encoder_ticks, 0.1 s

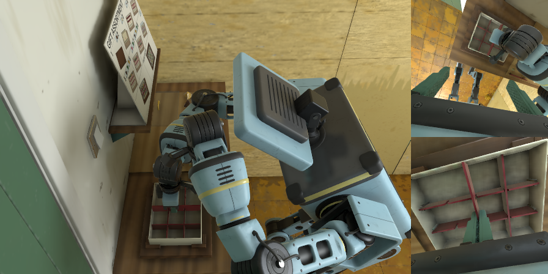R joints 124 9 -88 80 91 -92 -105, 541 7 75, -1 0 -100, 6 100 0, 2. L joints 151 29 -71 91 -61 110 -100, 451 112 371, 3 -16 -99, 11 -98 16, 110. Torso joints 310. Camera 473 722 1150, -4 -69 -72, -100 7 -1
3459,2149,1051,2955,3080,996,848,2,3767,2377,1235,3082,1356,3298,916,110,310

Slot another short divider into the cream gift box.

3453,2150,1049,2956,3075,1000,848,0,3767,2377,1235,3082,1356,3298,916,110,310
